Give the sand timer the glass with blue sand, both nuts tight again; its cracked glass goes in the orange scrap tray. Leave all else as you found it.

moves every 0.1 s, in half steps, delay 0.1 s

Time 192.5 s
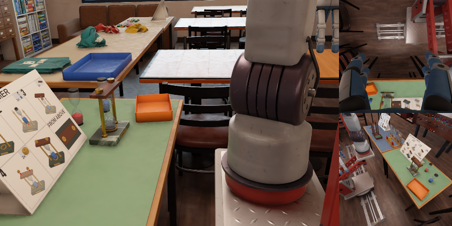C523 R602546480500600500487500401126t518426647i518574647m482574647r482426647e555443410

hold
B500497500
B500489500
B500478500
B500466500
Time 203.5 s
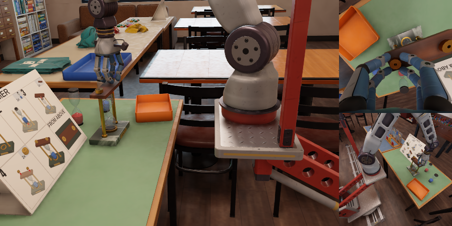C523 R445586546500600500432500427019t518483647i518517646m482517646r482483647e505460510

R500500500500626500500
R500500500500626500500
R500500500500626500500
R500500500500626500500
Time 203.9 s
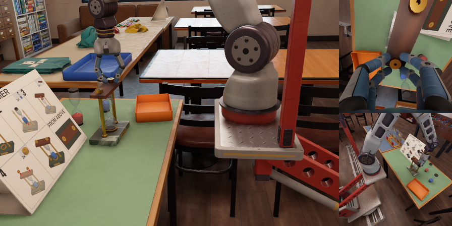C523 R445586546500600500400500508019t518483647i518517646m482517646r482483647e505460510

R500500500500626500500
R500500500500626500500
R500500500500626500500
R500500500500626500500
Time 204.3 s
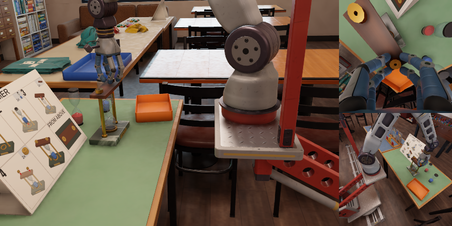C523 R445586546500600500444500583019t518483647i518517646m482517646r482483647e505460510

R500500500500626500500
R500500500500626500500
R500500500500626500500
R500500500500626500500t500504500i500497500m500497500r500504500
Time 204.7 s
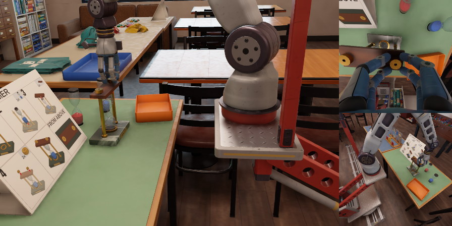C523 R445586546500600500530500596019t518483647i518517646m482517646r482483647e505460510

R500500500502624501500t500506500i500495500m500496500r500505500
R500500500502624501500t500506500m500496500r500505500
R500500500500626500500t500506500i500495500m500496500r500506500
R500500500500626500500t500506500i500495500m500496500r500506500
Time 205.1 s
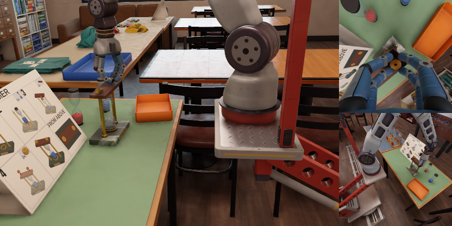C523 R445586546500600500593500537007t518489647i518512647m482513646r482489647e505460510

R500500500500626500500t500506500i500495500m500496500r500506500
R500500500500600500500i500495500m500496500r500505499
R502500501500552500500t500504499i500501500m500496500r500500499
Ri500498499m500498499r500503499
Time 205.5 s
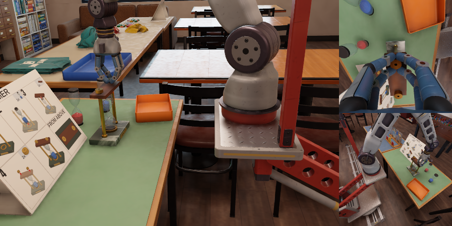C523 R444586546500600500596500471000t518493648i518508647m482510647r482493647e505460510

Rt500507497i500493497m500494497r500508497
Rt500506497i500493497r500508497
R500500500500474500500
R500500500500426500500t500506497i500493497m500494498r500508497
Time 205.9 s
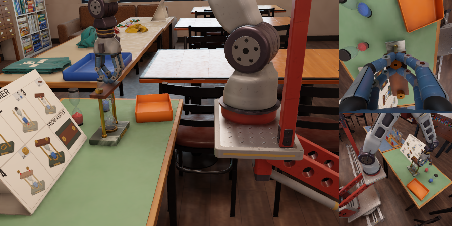C523 R444587546500600500597500477000t519495647i518507646m482508646r482494647e505460510

R500500500500390500500i500492497r500509496
R500500500500376500500t500506497m500493497
R500500500500374500500
R502500501500374500500
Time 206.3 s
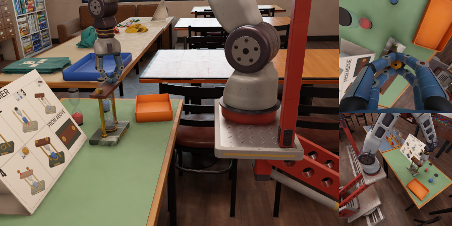C523 R444587546500600500583500556000t519495646i518508646m482508646r482494646e505460510

R502500501500374500500
R500500500500374500500
R500500500500374500500
R500500500500374500500
